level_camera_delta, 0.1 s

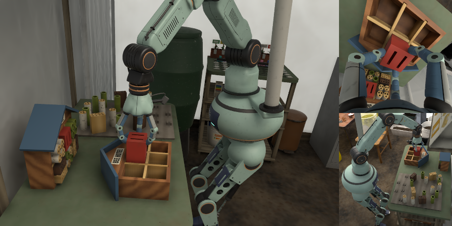R -72 435 734, -1 100 -3, -3 -3 -100, 59, tips 0 -33 146, 35 20 146, -35 20 146. Base. Camera 581, 3 43 90, 100 -7 0

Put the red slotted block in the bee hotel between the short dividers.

R500504500500500500485t500504499i480496495m520496495 B500500500
